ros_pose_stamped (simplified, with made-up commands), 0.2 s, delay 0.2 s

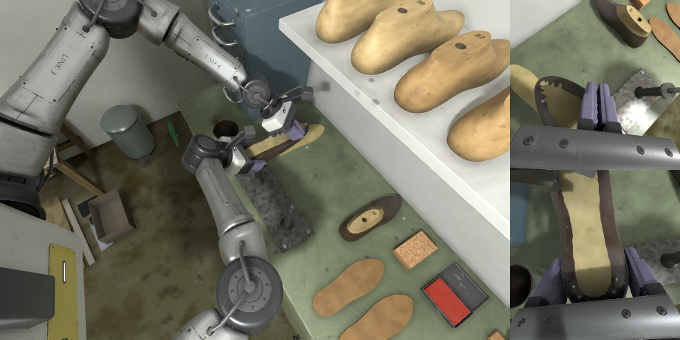R 511 241 1041, 76 11 -65, 16 -99 1, 70. L 645 236 1082, 52 -46 -72, -66 -75 1, 2. Base. Camera 398 -128 1645, 15 46 -87, 93 -36 -3
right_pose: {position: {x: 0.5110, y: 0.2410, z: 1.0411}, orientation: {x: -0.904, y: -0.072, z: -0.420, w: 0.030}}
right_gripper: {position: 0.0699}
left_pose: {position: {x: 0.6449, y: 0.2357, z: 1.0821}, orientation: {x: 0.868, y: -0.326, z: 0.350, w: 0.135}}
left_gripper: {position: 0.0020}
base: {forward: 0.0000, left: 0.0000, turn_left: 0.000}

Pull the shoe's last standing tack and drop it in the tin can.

right_pose: {position: {x: 0.5260, y: 0.2403, z: 1.0381}, orientation: {x: -0.904, y: -0.069, z: -0.421, w: 0.031}}
right_gripper: {position: 0.0581}
left_pose: {position: {x: 0.6529, y: 0.2372, z: 1.1044}, orientation: {x: 0.866, y: -0.325, z: 0.356, w: 0.133}}
left_gripper: {position: 0.0000}
base: {forward: 0.0000, left: -0.0001, turn_left: 0.000}
